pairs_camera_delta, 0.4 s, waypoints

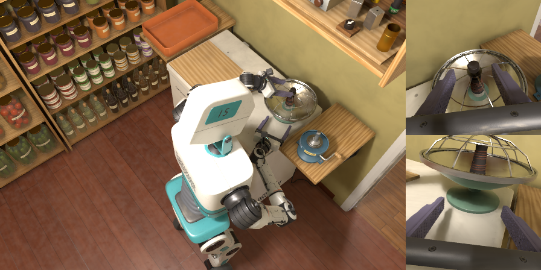R 380 -58 1841, 50 -60 63, 86 42 -29, 110. L 399 -224 1744, 80 5 59, 32 80 -51, 70. Base. Camera 1582, -2 -53 -85

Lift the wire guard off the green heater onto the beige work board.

R: position x=+52 y=-67 z=+49 | L: position x=+44 y=+2 z=+31 rotation rx=-0.3 ry=-0.3 rz=+0.2 | base forward=+0 left=+0 turn_left=+0.0
